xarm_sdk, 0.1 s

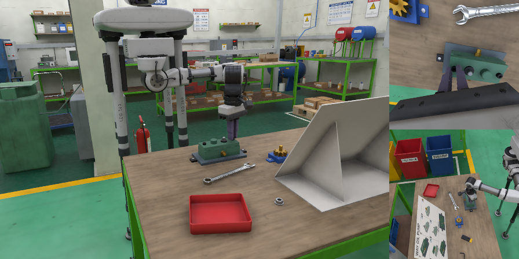R 593 207 74, 0 0 -100, 39 -92 -1, 12. Base. Camera 1435 -237 414, -90 31 -31, 34 94 -3
arm.set_servo_cartesian([593.3, 207.3, 74.4, -179.7, 0.0, 23.1])
arm.set_gripper_position(90)
base.move(0.0, 0.0, 0.0)

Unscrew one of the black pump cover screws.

arm.set_servo_cartesian([593.9, 208.1, 74.4, -179.7, -0.2, 53.5])
arm.set_gripper_position(3)
base.move(-0.1, 0.2, 0.0)
